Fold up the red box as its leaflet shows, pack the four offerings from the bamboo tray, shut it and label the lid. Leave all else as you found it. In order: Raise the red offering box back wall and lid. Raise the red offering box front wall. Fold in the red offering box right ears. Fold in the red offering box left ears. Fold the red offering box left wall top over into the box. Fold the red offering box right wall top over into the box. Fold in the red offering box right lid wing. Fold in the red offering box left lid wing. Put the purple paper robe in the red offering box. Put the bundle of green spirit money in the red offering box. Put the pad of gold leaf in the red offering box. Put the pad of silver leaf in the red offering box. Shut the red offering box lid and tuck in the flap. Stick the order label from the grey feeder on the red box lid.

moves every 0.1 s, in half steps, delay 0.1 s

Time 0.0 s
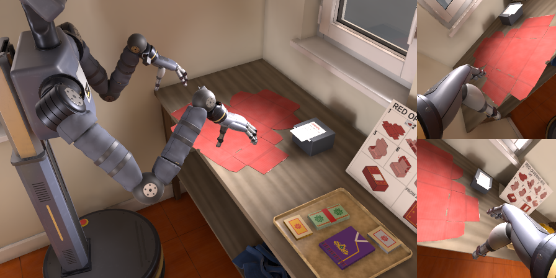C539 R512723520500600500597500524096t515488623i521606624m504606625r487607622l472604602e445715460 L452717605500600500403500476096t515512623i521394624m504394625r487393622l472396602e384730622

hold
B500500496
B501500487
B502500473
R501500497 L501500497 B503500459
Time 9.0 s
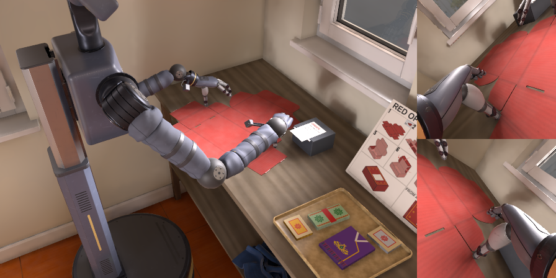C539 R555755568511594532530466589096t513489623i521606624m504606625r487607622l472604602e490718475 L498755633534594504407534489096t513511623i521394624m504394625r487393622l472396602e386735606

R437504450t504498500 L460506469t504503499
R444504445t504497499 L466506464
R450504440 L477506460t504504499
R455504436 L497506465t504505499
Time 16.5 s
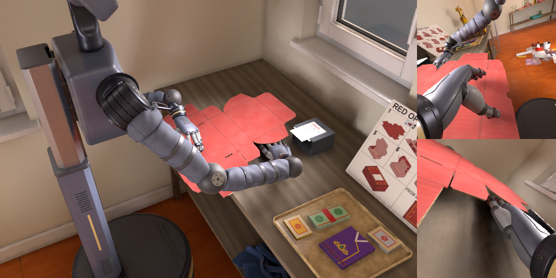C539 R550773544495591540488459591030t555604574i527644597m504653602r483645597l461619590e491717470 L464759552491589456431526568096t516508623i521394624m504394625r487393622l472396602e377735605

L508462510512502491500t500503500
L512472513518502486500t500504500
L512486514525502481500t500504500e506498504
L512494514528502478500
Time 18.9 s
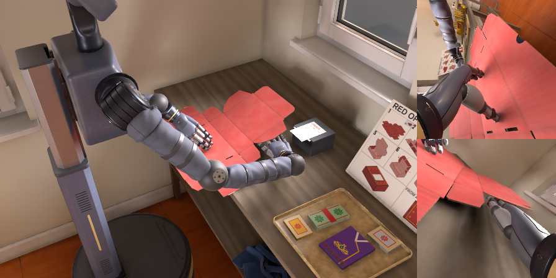C539 R550768546497589546475455586029t554604574i526643598m504653602r483645597l461621588e492716472 L478760567551581529447503585096t511514622i515393623m503393625r487393622l472396602e373733609

R486466503499472507500t501500500i501501498 Lt506497501i507502501
R487478501496480510500 L503528507505498507500t507497502i508502502
Rt503500499 Lt508496502i509503502
Rt504500498 Li509503502
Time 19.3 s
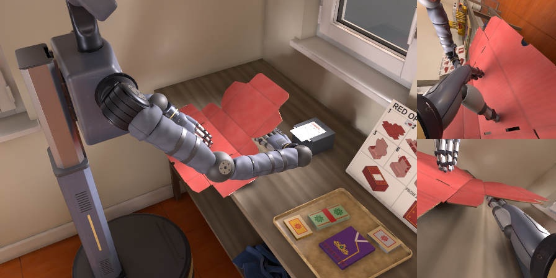C539 R547761546486589544463454581029t553604576i527643596m504654602r483645597l461621588e497711476 L478759567552581529447504585096t512514622i516393623m503393625r487393622l472396602e372733609

Lt509496502i510504502
Rt502501497 Lt509495502i510504502
Rt502500499i500500501 Lt509495502i511504502m501501501
Rt501500499i500498503m500498502 Lt510495502i511504502m501501500
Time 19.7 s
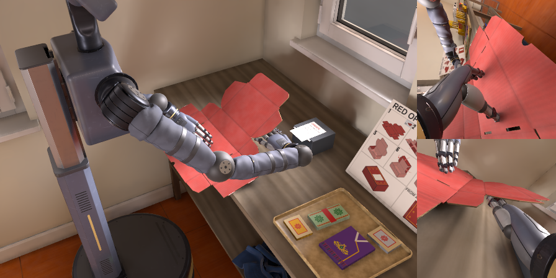C539 R546761546486589544463454581029t553604575i527643596m504654602r483645597l461621588e498711476 L478759568552581529447504585096t513514622i517393623m504393625r487393622l472396602e372733609

Rt503494505i501494507m500473519r500489510l500499500 Lt510494502i511505502
Rt499488512i502481517m500416518r503445524l503474516 Li512505502
Rt492481516i502476519m501392478r506402500l512432509 Lt510493502i512505502
Rt482481513i500476516m501417445r507407453l516419475 Li512506502m499499500
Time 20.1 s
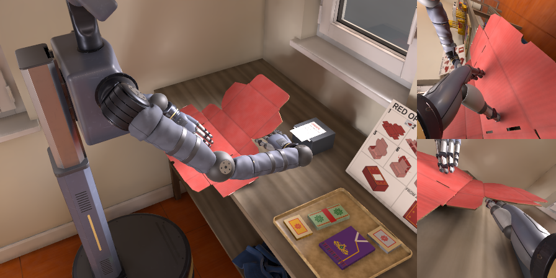C539 R546761546486589544463454581003t552597584i528631609m504597626r483612618l462607600e498711476 L478759568552581529447504585096t514514622i519393624m505394625r487393622l472396602e373733609

Rt482486507i501486508m501466447r509448442l512444453 Li512506502
Rt488493503i501492504r503489459 Lt509492503i512507502
Rt496497500i501495502m500500493l504500484
Rt500497502i501496501m500501495r500501495l502501494 Li511508502
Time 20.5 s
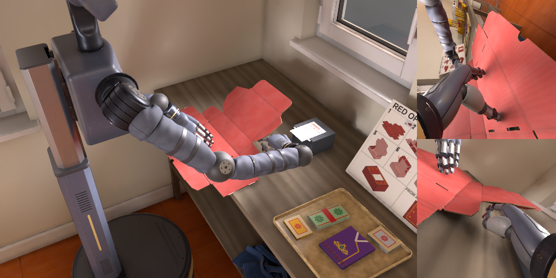C539 R547761546486589544463454581000t532580594i529611621m505539568r490537562l478536559e498711476 L479759568551581530446503584096t515514622i521392623m504393625r487393622l472396602e373733609

Rt501498500l500501496 Lt508491502
Rl500501497
R494502496508504503500 Lt508491503i510509503
R479504491519512510500i501502499 Li510511503
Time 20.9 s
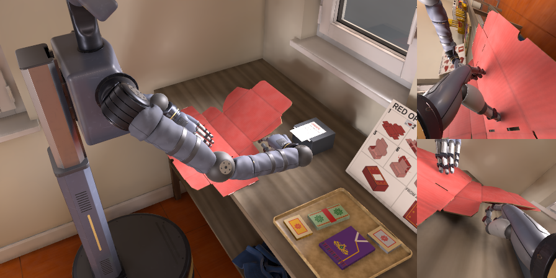C539 R546761546486588544464453581000t533579595i529606622m505540564r491538559l478537555e498711476 L479759568551581530446504584096t515514622i522392623m504393625r487393622l472396602e373733609

R466508486526516516500i501503499 Lt508490503i509512503
R457508483526514516500e451540457 Li509513504
R449502486518504512500i501504499 Lt508490503i508515504
R443494493509490505500 Lt508489503i508516504
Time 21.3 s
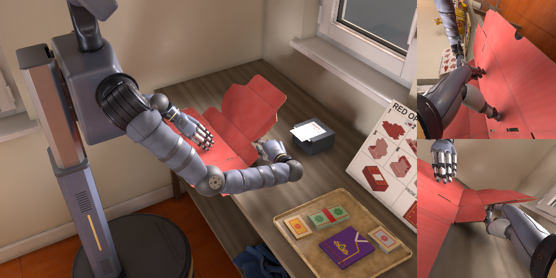C539 R539762544482578560477438575000t533578594i528608622m505540564r491538559l478537555e489718469 L479759568551581529446503584096t515514622i522393624m504393625r487393622l472396602e373733609

R443484497499476498500i502503499 Li508516504
R444470501491468495500
R445470503484474493500i504502499 L493532503508500503500t508488503
R447476497481486490500 L491534504515500494500i507516504
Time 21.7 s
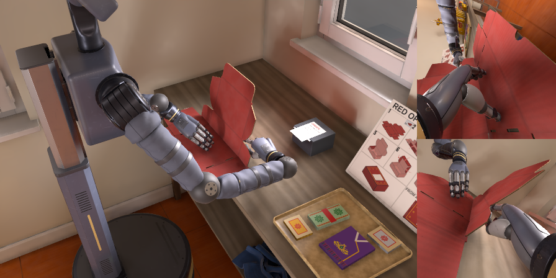C539 R527757543473579555465439571000t533578595i528610622m505540564r491538559l478537555e486720464 L479759568552580529446504584096t516514622i522394624m504393625r487393622l472396602e373733609

R444488490481498490500t500500499i502502499 L491538504519502488500t508489503
R440500485479510491500i499499500 L491540504521502487500t508490503
R441510487479518491500 L491544506522500489500
R445516487482524492500t502501498e453496431 L492546507522498489500t508491502
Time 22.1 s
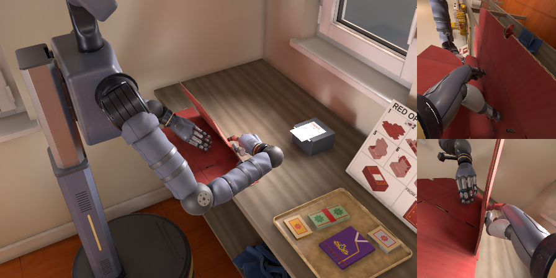C539 R516755540480588543463453580000t531577595i530611621m505540564r491538559l478537555e481720453 L478759567563569536447504585096t515513623i520393624m504393625r487393622l472396602e367733606

R463514489488520496500t502501499 L494544507519498494500t509492502
R485510495 Lt510493502i510517504
Rt503499502 Lt511494501
Rt504497503 Lt512495501
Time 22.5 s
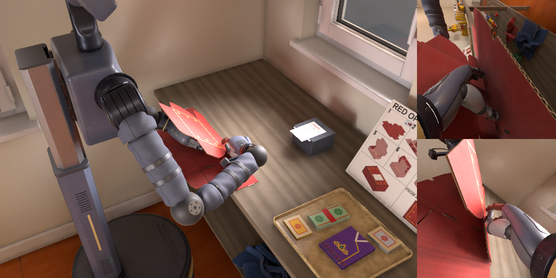C539 R511756538487591538471459587000t531581591i529610621m505540564r491538559l478537555e474719443 L477760567569560540448503585096t512513622i518393623m504393625r487393622l472396602e361732602

R496512500499500498500t504497504 Lt512496501i512516504
Rt504496504
Rt504495505 Lt513497501i513517505
Rt504494506
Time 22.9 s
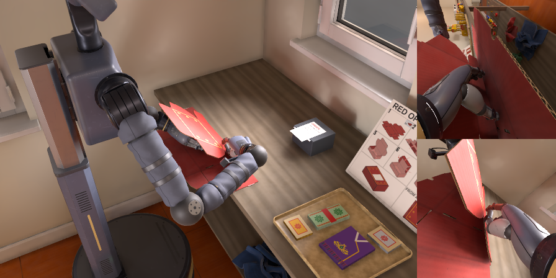C539 R511756538487591538471460587000t532581591i529610621m505540564r491538559l478537555e474719443 L477760567569560540448503585096t512512622i518393623m504393625r487393622l472396602e361732602

Lt514497500i514517504
Rt504493507
R508508503503492501500 L500538511503498518500t515497501i514517504
R527504509510480504500t505493507 L500536511497496529500t512497501i515517504
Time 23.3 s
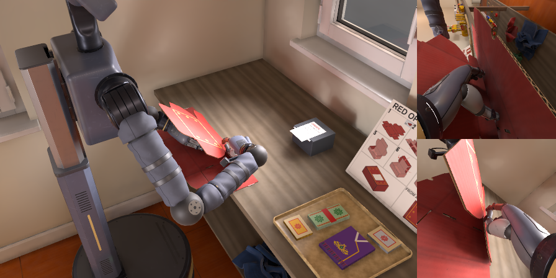C539 R511756538487591538471459586000t532580592i529610621m505540564r491538559l478537555e474719443 L478760567569560540448503585096t513512622i518393623m504393625r487393622l472396602e361732602

R550502512517476506500t504493507 L500536511493496535500t509496501i515517504
R563502518521478509500 L500536511493498535500t508496501
R568508518523490510500t500498502 L500538511493498537500t507496501i516517504
R568520514524504512500t500499500 L498538512493498537500t509496501
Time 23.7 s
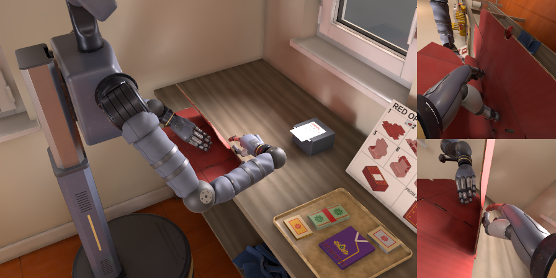C539 R520755542475584547461447575000t537574599i529610621m505540564r491538559l478537555e482720455 L478760567559574533448504585096t513513622i519393624m504393625r487393622l472396602e368733607

R566522488516514509500t499500499 L501530513496498532500t503495501
R566512456503520501500t497503497 L501522514501500523500t502496501i516518504
R558496429492524497500t497504496 L501512514505500517500t505496501
R544484416488528496500 L501504514t503498501
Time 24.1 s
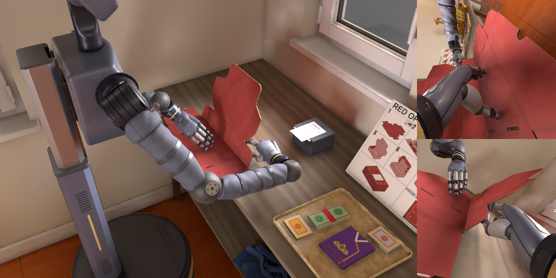C539 R535758537478579557471439574000t535575597i529610621m505540564r491538559l478537555e487719462 L479759569549583527447504585096t515510622i525392623m504393625r487393622l472396602e375733611

R531478410486532497500e471484411 L503498518507502512500t500502501i510519504
R524476409486532497500t499501499 L507494523503502514500t497503500i505517503
R504480408488532498500 L512492530502500516500t499503500i501514503
R474488403491534499500 L517490532500500515500t500502499i497510502e538496515
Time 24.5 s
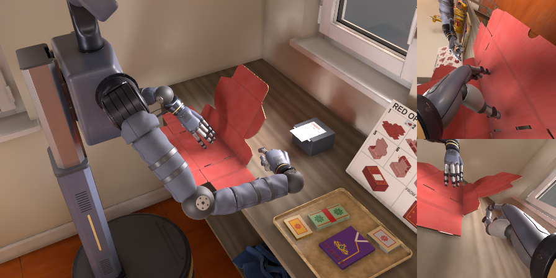C539 R541753517492585552488447584000t533577595i529610621m505540564r491538559l478537555e482715445 L480756572543586526447501585096t515511623i535404626m504393625r487393622l472396602e379732613

R446492403496534500500 L519484531497500514500t500501500i495507502e539494517
R430494412499532498500e382478409 L517480527494500513500i492493499e538492519
R438496432500524500500e395494447 L513484523496500510500i491486497
R467502466500512500500e441504483 L505494513i492485496
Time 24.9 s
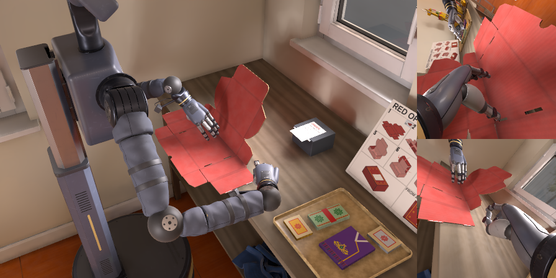C539 R530751497505587550509450586000t533578595i529610621m505540564r491538559l478537555e461711423 L484753578534591524447498585096t515512623i528407627m504393625r487393622l472396602e387731617

R491504493e482504499 L502500506499500503500i495490497
R500504500e499502503
hold
hold
